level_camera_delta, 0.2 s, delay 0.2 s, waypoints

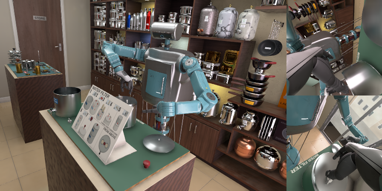R -84 402 1190, 0 100 -1, 82 0 -57, 29, tips 14 17 124, 16 77 125, 6 44 71. L 77 437 1000, -71 37 60, -66 -3 -75, 71, tips 16 12 123, 15 -105 124, 6 -44 74. Base. Camera 632, 2 34 94, 100 -7 0

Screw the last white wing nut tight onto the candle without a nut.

R588499532500502500498t500500500i500499500m500500502 L499501500500500500499t499500500i500499500m500500500 B500500500
